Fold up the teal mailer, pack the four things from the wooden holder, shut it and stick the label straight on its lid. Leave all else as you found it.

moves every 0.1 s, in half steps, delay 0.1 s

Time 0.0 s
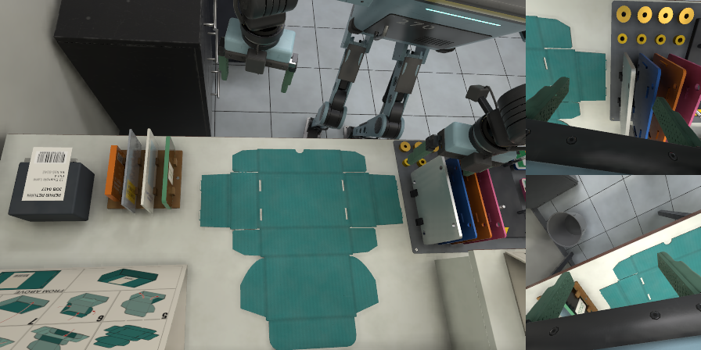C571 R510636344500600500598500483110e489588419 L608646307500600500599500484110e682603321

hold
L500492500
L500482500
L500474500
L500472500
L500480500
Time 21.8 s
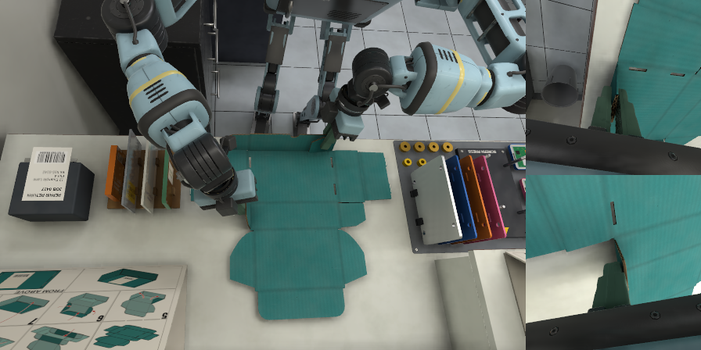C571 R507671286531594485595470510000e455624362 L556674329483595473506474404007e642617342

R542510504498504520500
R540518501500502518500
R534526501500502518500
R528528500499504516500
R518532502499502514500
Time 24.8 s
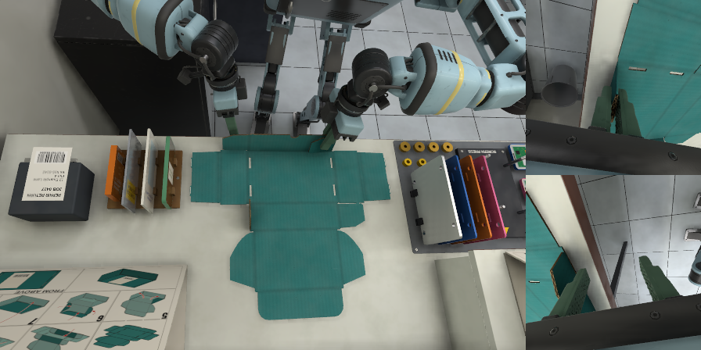C571 R499678341519595476495526597066e424622395 L556674329484595473506474404007e642617341

R495490467
R501488464
R507490462
R519490462
R529490464500502500497
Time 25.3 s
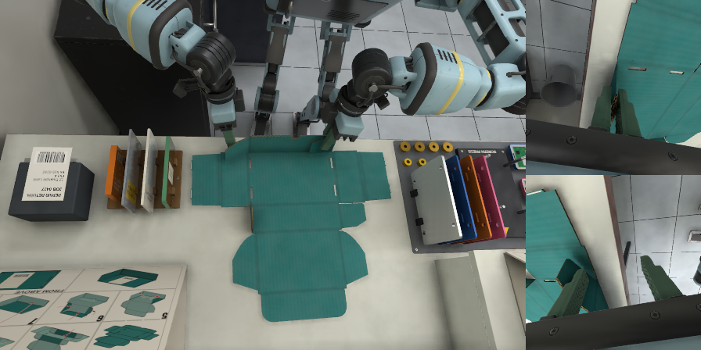C571 R499676332519595476494526596070e427621391 L556674329484595473507474404007e642617341

R536492473
R540494481500500500486
R539496487
R537498493498500500485
R530500501
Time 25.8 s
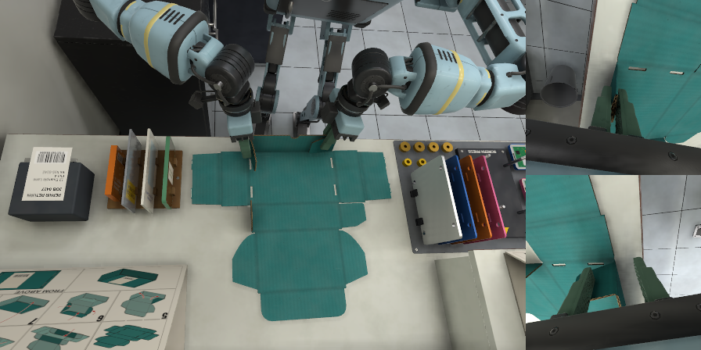C571 R508674325519595476494525597052e434621380 L556674329484595473506474404007e642617341

R526500506500500500484
R522500506
R517502508500500500486
R511504509e506494495
R507502507500498500490
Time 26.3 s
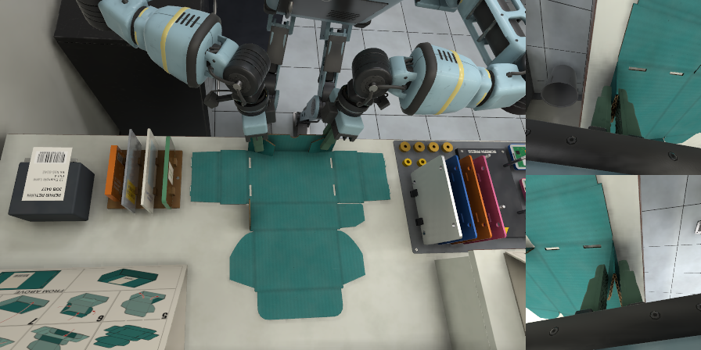C571 R515674326518595476495526596011e438621376 L556674329484595473506474404007e642617341

R506500503
hold
hold
L500500500500502498519
L504496502500504498539
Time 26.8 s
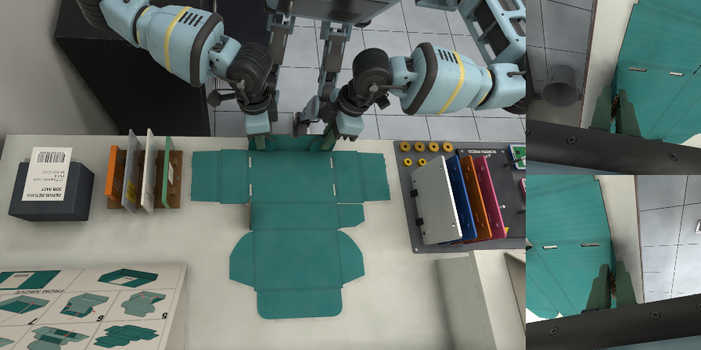C571 R516674327518595475495526596008e438620376 L556674329484595473506474404007e642617341

L512486501
L520476502500500500534
L528464506
L529456511
L525458510
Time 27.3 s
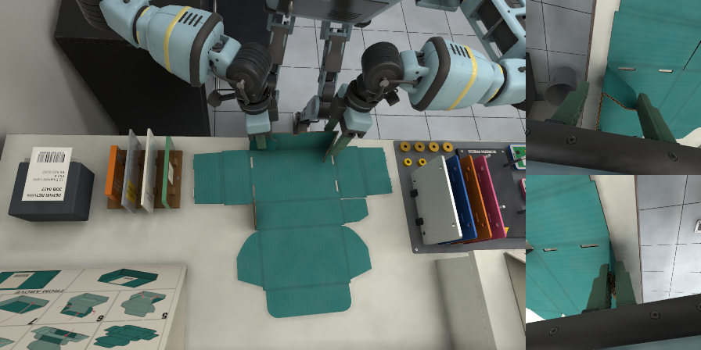C571 R516674327519595476494526596007e438620376 L560669330484595474504474404062e646614343

L520464502502496502486e519474510
L526480474507476509500
L535494445515454515475
L538502431519444518500
L538500429519442518486
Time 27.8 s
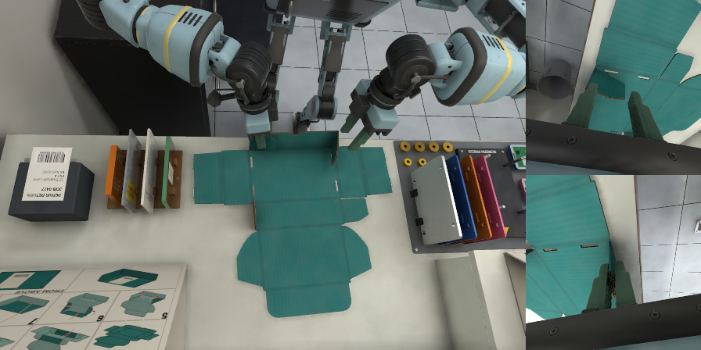C571 R516674327519595475494526596007e438620376 L568661325482595476523480405035e654611346

L540500431518442520500
L540500431518442520487
L538502431518444520500e517510508
L536506431516444519492e512508505
L534520435517442518500e508520503
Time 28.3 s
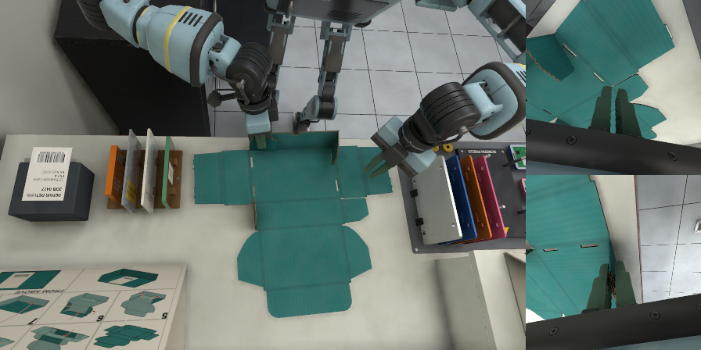C571 R516674327519595476494526596007e438620376 L579661306476595482572505431008e661616348

R500500500500500500500 L527536442519442518500e502526500
R498500500501500494500 L514554453518442520500e500532500
R496496500501500486500 L503564466516444519500
R496494500502500480500 L498562480513454515500
R496494500502500482500 L495544486509468511500
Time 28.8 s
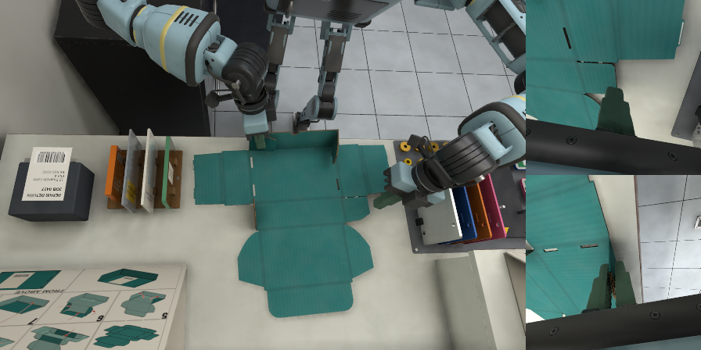C571 R516674327524594476496526596007e436621378 L585673292468593484594529482000e662624349

R498498500501500490500 L485524493505482506500
L474506498
R504502500500498504500 L466492499499502508500
R504504500499498512500 L464480499499504512500
R506504501499500516500 L464472499499502506500
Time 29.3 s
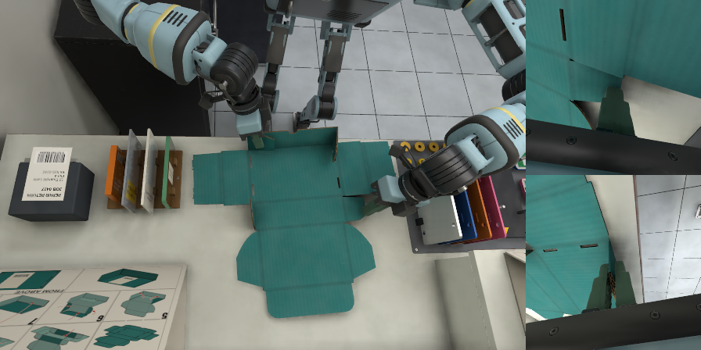C571 R515673327528593476497526597007e434622380 L579678289464592483593536498000e659628347

R504504500499500516500 L462466499498500496500
L460468499499498486500e452466480
R500502500 L458476498500496480500e438460476
L456486498500496478500
L456498500502496478500
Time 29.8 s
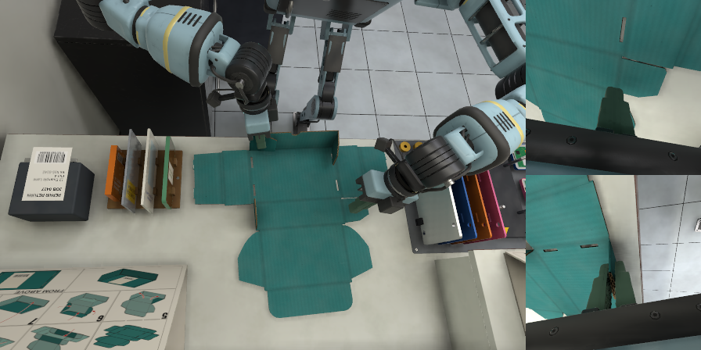C571 R516674327520595475495526596007e438621376 L567670289472594482596528499000e644621342

L458510498502496480500
L460520499500496480500
L466526499500496482500
L472530500500498482500
L482532498501498486500
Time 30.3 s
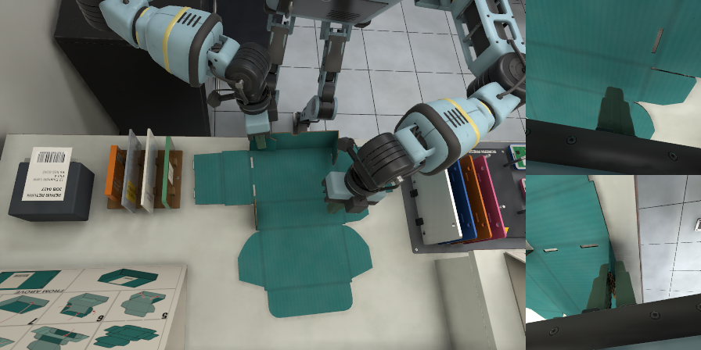C571 R516674327520595475495526596007e438621376 L557674289489598482599511502000e628619340

L488530499501498490500
R500500500502500504500 L494518499
hold
hold
R498502500500500502500
